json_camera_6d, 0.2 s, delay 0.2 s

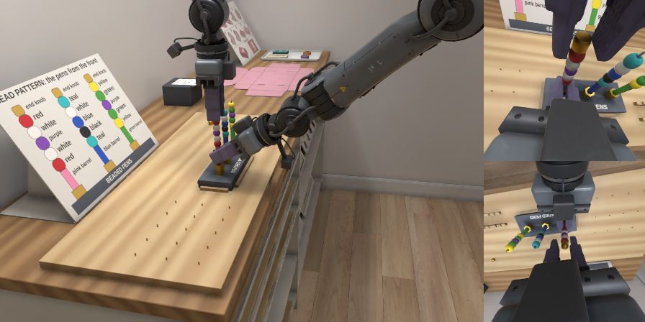R -57 -104 973, 3 90 43, -21 42 -88, 24. L -53 -13 1015, -77 38 51, 36 -41 84, 10. Base. Camera 502, -4 -91 -42
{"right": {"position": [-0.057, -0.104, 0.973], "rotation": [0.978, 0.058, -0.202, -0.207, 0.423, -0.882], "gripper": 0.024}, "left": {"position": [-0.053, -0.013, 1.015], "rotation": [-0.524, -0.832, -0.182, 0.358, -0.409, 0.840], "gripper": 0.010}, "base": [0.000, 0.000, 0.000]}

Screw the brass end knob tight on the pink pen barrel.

{"right": {"position": [-0.057, -0.104, 0.972], "rotation": [0.797, -0.280, 0.535, 0.603, 0.320, -0.731], "gripper": 0.024}, "left": {"position": [-0.053, -0.013, 1.015], "rotation": [-0.525, -0.832, -0.181, 0.358, -0.408, 0.840], "gripper": 0.000}, "base": [0.000, 0.000, 0.000]}
